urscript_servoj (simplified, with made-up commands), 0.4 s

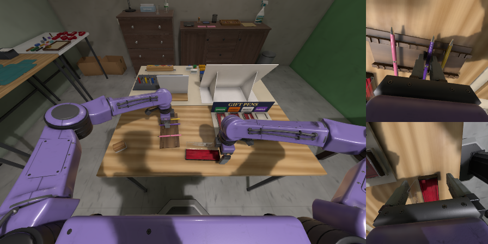R joints 108 56 60 128 -67 -86 5, 385 -185 46, 0 0 -100, -100 1 0, 94. L joints 95 22 70 76 -56 -87 -8, 570 93 30, 0 0 -100, 100 8 0, 20. Torso joints 663. Base. Head 0 52. Camera 126 0 613, 62 0 -78, 0 -100 0
right: servoj([1.8767, 0.9798, 1.0455, 2.2422, -1.1697, -1.4978, 0.0952])
right: rq_move(0)
left: servoj([1.6516, 0.3829, 1.2193, 1.3286, -0.9722, -1.5230, -0.1334])
left: rq_move(202)
set_torso([0.663])
set_base([0.000, 0.000, 0.0000])
set_head([-0.0005, 0.9008])

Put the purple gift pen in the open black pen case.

right: servoj([1.8770, 0.9793, 1.0457, 2.2416, -1.1687, -1.4981, 0.0950])
left: servoj([1.6657, 0.3900, 1.2316, 1.3396, -0.9577, -1.5478, -0.1208])
left: rq_move(255)
